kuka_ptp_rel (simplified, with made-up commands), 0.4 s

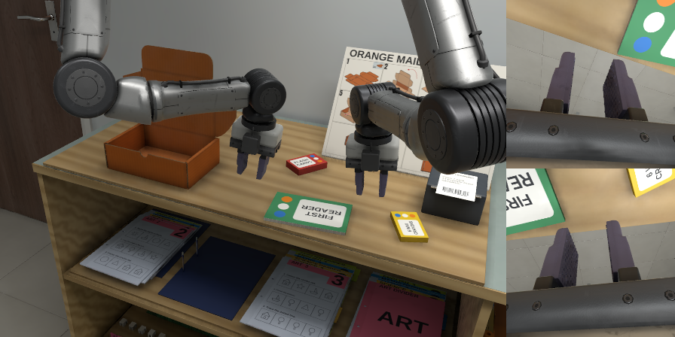R joints -36 29 -20 124 5 -82 26, 143 -263 918, 1 -10 -99, 12 -99 10, 32. L joints -26 -1 -48 107 -24 -94 52, 112 -17 915, -1 11 -99, 12 -99 -11, 32. Torso joints 607. Base. Camera -733 -394 1404, 81 36 -47, 41 -91 2

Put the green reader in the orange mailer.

R: PTP_REL {A1 5.39, A2 -2.77, A3 -1.99, A4 -11.30, A5 -0.24, A6 5.68, A7 -1.87}
L: PTP_REL {A1 3.98, A2 -0.89, A3 2.56, A4 -10.62, A5 2.99, A6 7.41, A7 1.18}
